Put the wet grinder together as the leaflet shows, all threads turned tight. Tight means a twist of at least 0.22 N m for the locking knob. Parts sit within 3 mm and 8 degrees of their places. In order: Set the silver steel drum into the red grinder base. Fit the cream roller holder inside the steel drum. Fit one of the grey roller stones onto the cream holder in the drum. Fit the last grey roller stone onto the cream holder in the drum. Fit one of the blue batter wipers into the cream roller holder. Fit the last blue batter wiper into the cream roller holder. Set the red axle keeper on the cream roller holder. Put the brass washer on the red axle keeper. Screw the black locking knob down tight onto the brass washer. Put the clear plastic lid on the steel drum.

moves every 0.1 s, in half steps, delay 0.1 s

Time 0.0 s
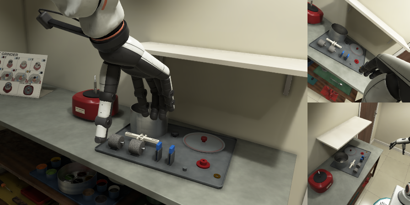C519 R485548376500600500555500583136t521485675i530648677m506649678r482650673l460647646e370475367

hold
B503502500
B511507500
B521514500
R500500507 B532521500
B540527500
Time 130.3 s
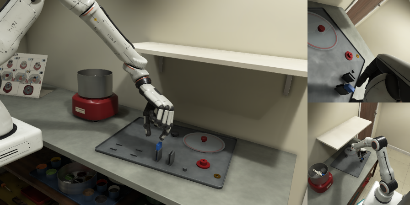C519 R506603476487596474591501458020t521537676i521596678m509562606r486557594l470556584e415473462

hold
hold
R497500500500500500500
hold
R501506498500498500500
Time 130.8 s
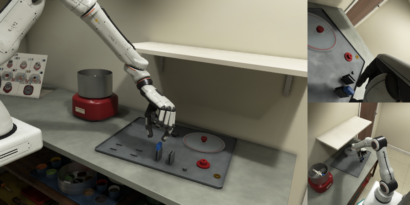C519 R507604475488596474591500458020t521537676i521596678m509562606r486557594l470556584e415473462

R506518495500494500500
R508528493500494500500
R506530495500496500500
R502528497
R500524497500498500500
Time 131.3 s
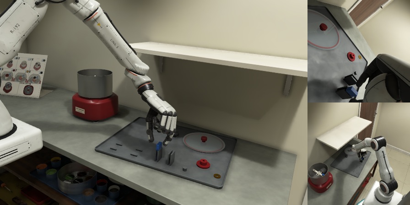C519 R509610475488596473592500461020t521537676i521596678m509562606r486557594l470556584e418475463

R498516499
hold
R497498500
hold
hold
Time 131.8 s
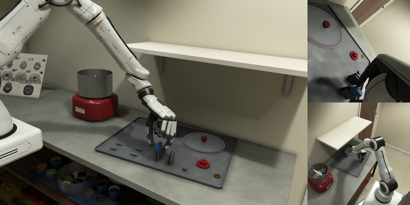C519 R509613475488596473593501462020t521537676i521596678m509562606r486557594l470556584e420477464

hold
hold
R497498500
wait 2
Ri500498499
Rt500504500i500494500
hold
Rt500504500
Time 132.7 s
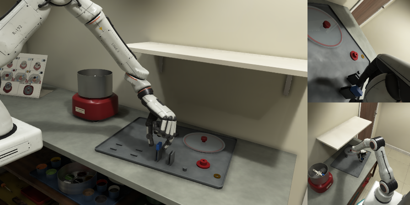C519 R509613475488596473593500462018t521538676i521594678m509562606r486557594l470556584e420477464

Rt500504500i501494500
Ri501493500
Rt500504500i501493500
Rt500504500i500493499
Rt500504500i500499499
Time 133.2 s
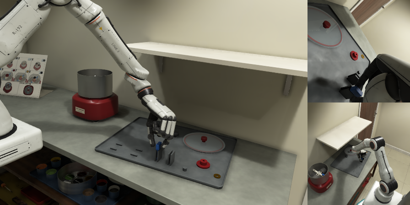C519 R509613475488596473593500462008t521544676i522585679m509562606r486557594l470556584e420477464

Rt500504500
Rt500504500
Rt500504500
Rt500504500
Rt500500499
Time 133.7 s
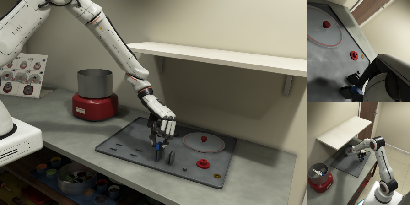C519 R509613475488596473593501462001t522551676i522585678m509562606r486557594l470556584e420477464

Rt500503499i501495499m500500498r500500498l500500499
Rt500507497i501491497m500499495r500500496l501500496
Rt501509498i502489497r500500496
Rm500500495r500500496l501501496
Rm500500495r500500496l501501497
R497482498r500501496l501501497
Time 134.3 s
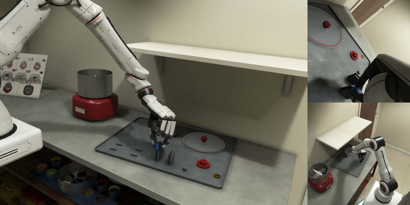C519 R509613475488596473593500462000t522554676i523583678m509561601r486557589l470556580e420477464

R497458498m500500496r500501496l500501497
R494428501m500500496r500501496l500501497
R492406504500496500500
R478406513499482502500t500508497m500500496r500501496l500501497
R455422524499466504500
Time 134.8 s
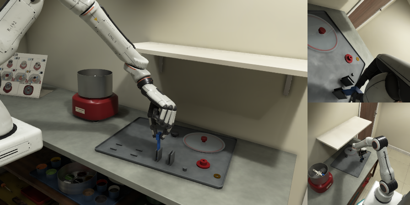C519 R508603475489596473593500463000t522553676i523583678m509562595r486558584l469558576e413471460

R439440532499454504500m500501497r500501497l500501498
R435446537499450504500t501508498m500501497r499502498
R434450536499450504500
R433452537499450504500m500502498r499502499
R429452539499450504500
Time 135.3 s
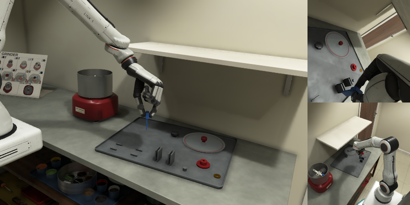C519 R494583484499595469600502503000t521553676i523583678m510563590r486560580l469559573e392459450

R427454541500450507500
R423456543500450507500
R422458544499450504500
R418458547499450504500
R415460547500450507500
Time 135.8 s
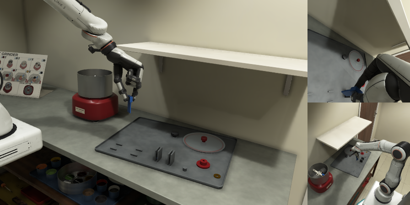C519 R475570495512594469587505548000t521553676i523583678m510564589r485560579l469559573e372454437

R413462550498450509500
R415464554500450507500t503508497i501491497
R419466559500448507500
R424466563500450507500
R427468568500450507500
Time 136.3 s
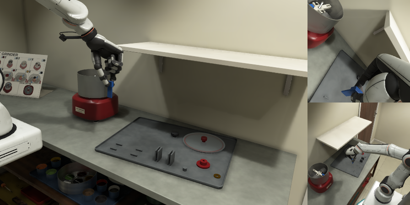C519 R453560509523594474555509583000t522553676i523583678m510564589r485560579l469559573e360455425

R428470571500450507500
R432472574501450508500
R436474580501450508500
R441476586501448508500
R449478589501448508500
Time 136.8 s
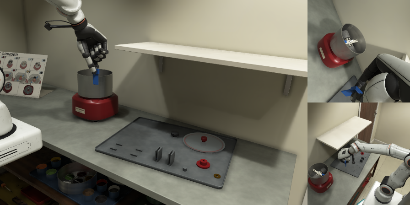C519 R435552529530594485512512599000t522553675i523583678m510564589r485560579l469559573e362455424

R460480595504450508500
R469484602507450508500
R480486605507452508500
R491490606505456506500
R502494608508458506500
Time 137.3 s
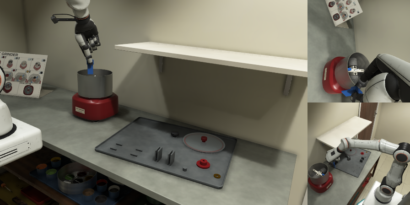C519 R425547556530596500465511593000t522553675i523583678m510564589r485560579l469559573e372455440

R510498607508458506500
R516498606509460504500
R517498607509462504500
R517500605509462504500
R517502602509462504500
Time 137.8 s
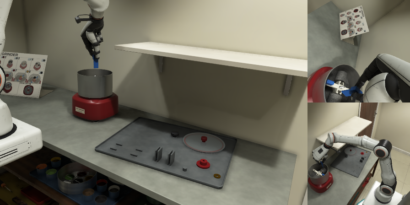C519 R426546583525596513435506576000t522553675i523583678m510564589r485560579l469559573e387463466

R515514584509470504500
R510532560508478503500
R507548535504488501500
R502560514
R502560501503498500500
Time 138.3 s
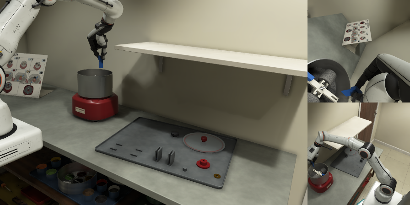C519 R429552606517596524416501555000t522553675i523583678m510564589r485560579l469559573e398478487

R502554497
R502538497
hold
hold
hold
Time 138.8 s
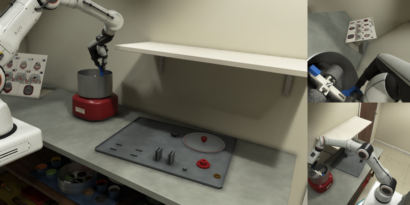C519 R430564606516595525416500554000t522553675i523583678m510564589r485560579l469559573e399480488

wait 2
R501500498
R504502498502496501500
R507504498503492500500
R507506498503492500500
R505506496500494500500
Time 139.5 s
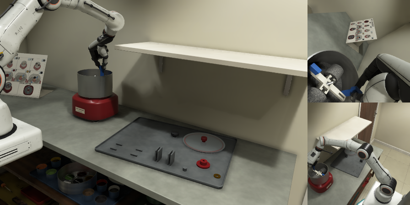C519 R430564607516595526414500552000t522553675i523583678m510564589r485560579l469559573e400481489

R505506496500496500500
R502506497
R500506497
R500506497
R500506497
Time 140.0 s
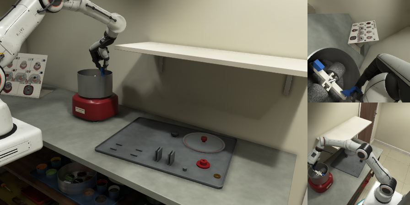C519 R431566607515595527413500549000t522553675i523583678m510564589r485560579l469559573e401482490

R500506497
R500506497
R501508498
R501508498
R500508497
